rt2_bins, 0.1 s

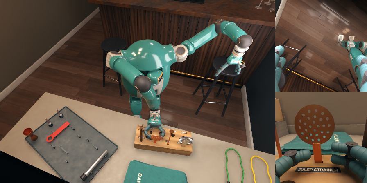R 523 -71 104, 96 -27 0, -27 -96 0, 31, tips 0 -25 130, 12 23 131, -12 23 131. L 259 479 309, 0 0 -100, 0 -100 0, 126, tips 0 75 145, 12 -74 147, -12 -74 147. Base. Camera 929 -244 1048, -64 12 -76, 19 98 -1

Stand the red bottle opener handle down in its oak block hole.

0 120 122 131 128 135 125 161 128 128 128 128 128 128 128 128 128 128 128 128 128 128 128 0 128 128 128 128 128 128 128 128 128 128 128 128
